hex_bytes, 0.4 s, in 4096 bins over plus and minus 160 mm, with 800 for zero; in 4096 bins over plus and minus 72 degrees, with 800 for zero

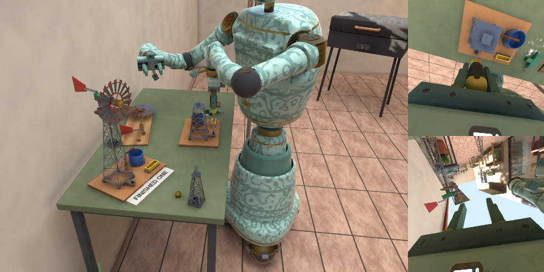R -198 422 1201, 25 7 -97, 97 0 25, 46. L 43 554 1194, 0 100 0, 4 0 100, 33. Base. Camera 729, 0 51 86, 100 0 0

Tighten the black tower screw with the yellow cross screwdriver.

80080080080080080093D80281880180480AD0ECAD800800800
